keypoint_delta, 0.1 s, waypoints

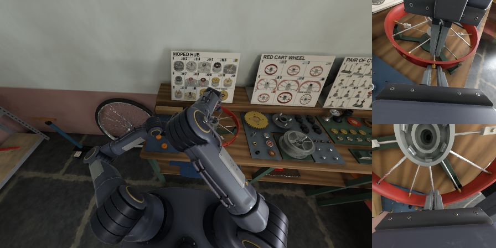R 59 598 429, -26 96 -12, 42 0 -91, 2. L 14 614 406, 71 66 25, 41 -9 -91, 13. Base. Head 5 52. Camera 679, 0 79 61, 100 0 0

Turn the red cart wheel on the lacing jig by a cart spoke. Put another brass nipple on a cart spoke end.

R499500500500500494496500503 L503487490495502514494498513 B500499500 E498500
